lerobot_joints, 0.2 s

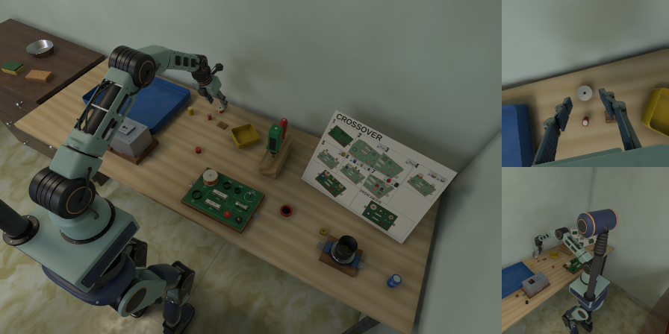R joints -1 60 5 67 -11 33 11, 762 31 71, 37 -2 -93, -1 -100 2, 64. Torso joints 387. Base. Camera -121 -591 1010, 54 27 -80, 46 -89 1
{"j1.pos": -0.6, "j2.pos": 60.0, "j3.pos": 4.8, "j4.pos": 66.6, "j5.pos": -11.3, "j6.pos": 32.5, "j7.pos": 11.0, "grip.pos": 46, "t1.pos": 387.2, "forward.pos": 0.0, "left.pos": 0.0, "turn_left.pos": 0.0}

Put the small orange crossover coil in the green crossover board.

{"j1.pos": -0.4, "j2.pos": 61.1, "j3.pos": 5.2, "j4.pos": 66.3, "j5.pos": -11.7, "j6.pos": 30.0, "j7.pos": 10.0, "grip.pos": 46, "t1.pos": 387.3, "forward.pos": 0.0, "left.pos": -0.1, "turn_left.pos": 0.0}
